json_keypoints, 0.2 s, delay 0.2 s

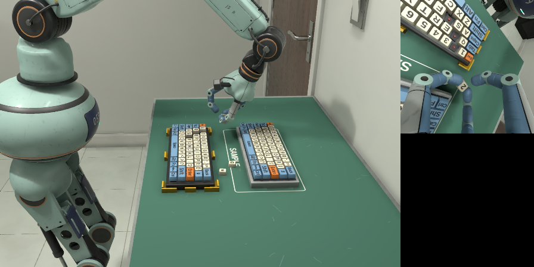R 469 -100 62, -46 23 -86, -4 96 27, 19, tips 0 -18 132, 14 8 132, -15 9 133. Base. Camera 380 -1203 540, 3 90 -43, 100 -3 0
{"arm": {"points": [524.4, -127.6, 165.1, 469.5, -119.1, 56.9, 468.0, -81.8, 67.6], "thumb": [0.0, -17.9, 132.1], "index": [13.9, 8.2, 131.6], "middle": [-15.5, 9.5, 132.6]}, "base": [0.0, 0.0, 0.000]}

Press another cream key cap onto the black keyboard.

{"arm": {"points": [476.5, -144.3, 154.0, 422.9, -161.0, 46.3, 406.0, -128.7, 56.4], "thumb": [0.0, -17.4, 132.2], "index": [13.8, 8.2, 131.7], "middle": [-14.6, 8.5, 131.4]}, "base": [0.0, -0.2, 0.000]}
